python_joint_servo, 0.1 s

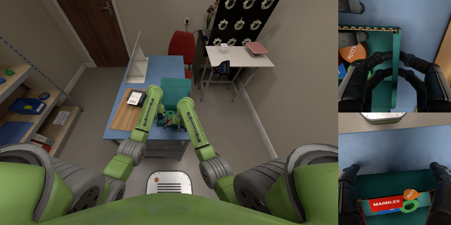R joints -18 -28 74 57 51 -123 -24, 438 -43 868, 1 16 -99, 7 98 16, 126, tips 18 -74 147, 18 74 146, -18 74 146, -18 -74 147. L joints -15 -2 52 57 49 -133 -30, 516 77 876, 2 0 -100, 7 100 0, 2, tips 19 10 143, 18 -8 141, -18 -8 142, -18 10 143. Torso joints 740. Base. Head 0 57. Camera 100 -1 1574, 54 0 -84, 0 -100 0
right.servo_j([-0.314, -0.485, 1.285, 0.989, 0.892, -2.142, -0.415])
right.gripper.move(0.126)
right.move_thumb(0.018, -0.074, 0.147)
right.move_index(0.018, 0.074, 0.146)
right.move_middle(-0.018, 0.074, 0.146)
right.move_ring(-0.018, -0.074, 0.147)
left.servo_j([-0.268, -0.042, 0.906, 0.989, 0.852, -2.316, -0.524])
left.gripper.move(0.002)
left.move_thumb(0.019, 0.010, 0.143)
left.move_index(0.018, -0.008, 0.141)
left.move_middle(-0.018, -0.008, 0.142)
left.move_ring(-0.018, 0.010, 0.143)
torso.move(0.740)
base.move(0.000, 0.000, 0.000)
head.move(0.002, 0.998)

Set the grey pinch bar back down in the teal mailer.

right.servo_j([-0.313, -0.482, 1.284, 0.986, 0.892, -2.142, -0.415])
right.gripper.move(0.120)
right.move_thumb(0.018, -0.068, 0.149)
right.move_index(0.018, 0.063, 0.149)
right.move_middle(-0.018, 0.064, 0.149)
right.move_ring(-0.018, -0.065, 0.149)
left.servo_j([-0.266, -0.039, 0.891, 0.989, 0.843, -2.302, -0.536])
left.gripper.move(0.000)
left.move_thumb(0.019, -0.011, 0.131)
left.move_index(0.018, 0.022, 0.121)
left.move_middle(-0.018, 0.023, 0.122)
left.move_ring(-0.018, -0.023, 0.120)
